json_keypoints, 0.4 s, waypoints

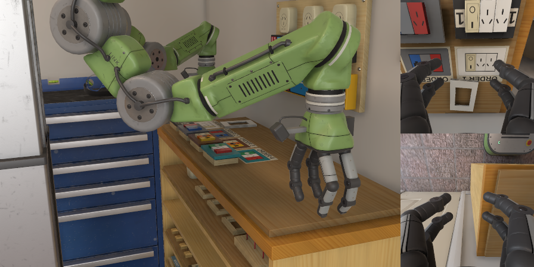R 366 -395 98, 0 0 -100, -3 100 0, 50, tips 18 -33 146, 18 33 147, -18 34 146, -18 -34 147. L 456 473 83, -1 0 -100, 4 100 0, 82, tips 18 49 146, 18 -49 147, -18 -49 147, -18 49 147. Base. Camera -21 -991 391, 28 93 -25, 95 -30 -2
{"right": {"points": [365.8, -395.3, 218.0, 366.9, -430.3, 98.0, 364.5, -360.3, 98.0], "thumb": [18.4, -32.7, 146.2], "index": [18.4, 33.4, 146.7], "middle": [-18.4, 33.6, 146.4], "ring": [-18.4, -33.6, 146.7]}, "left": {"points": [456.4, 472.9, 203.4, 457.6, 523.7, 83.2, 453.5, 421.3, 83.6], "thumb": [18.4, 49.5, 146.4], "index": [18.4, -49.0, 147.1], "middle": [-18.4, -48.9, 146.8], "ring": [-18.4, 49.1, 147.1]}, "base": [0.0, 0.0, 0.000]}

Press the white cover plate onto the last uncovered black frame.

{"right": {"points": [366.5, -394.5, 217.8, 367.5, -429.9, 97.8, 365.1, -359.6, 97.7], "thumb": [18.3, -33.6, 146.4], "index": [18.4, 33.1, 146.6], "middle": [-18.4, 33.9, 146.4], "ring": [-18.4, -33.5, 146.6]}, "left": {"points": [548.5, 461.5, 202.5, 553.5, 512.9, 82.5, 543.2, 410.2, 82.5], "thumb": [18.4, 49.8, 146.3], "index": [18.4, -49.8, 147.1], "middle": [-18.4, -49.4, 146.9], "ring": [-18.4, 49.6, 147.1]}, "base": [0.2, 0.5, 0.000]}
